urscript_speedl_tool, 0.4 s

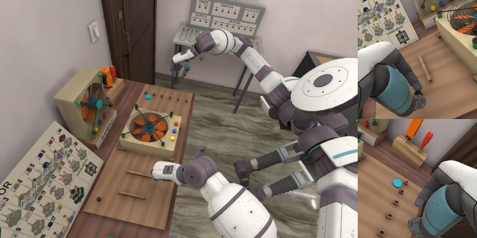R 74 681 961, 0 100 1, -98 0 19, 13, tips 22 34 153, 23 82 154, 9 54 93. L 25 770 349, 2 99 13, 98 0 -18, 1, tips 22 -42 153, 24 -72 155, 8 -55 79. Base. Camera 1697, 8 74 66, 99 -11 0

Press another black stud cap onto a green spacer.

speedl(in_tool([0.000, 0.000, 0.000, 0.00, 0.00, 0.00]), a=5) # right
rq_move(226) # right
set_thumb([0.000, 0.000, 0.000]) # right
set_index([0.000, 0.000, 0.000]) # right
set_middle([0.000, 0.000, 0.000]) # right
speedl(in_tool([0.221, -0.058, -0.062, 0.00, 0.00, 0.00]), a=5) # left
rq_move(254) # left
set_thumb([0.000, 0.000, 0.000]) # left
set_index([0.000, 0.000, 0.000]) # left
set_middle([0.000, 0.000, 0.000]) # left
set_base([0.000, 0.000, 0.000])
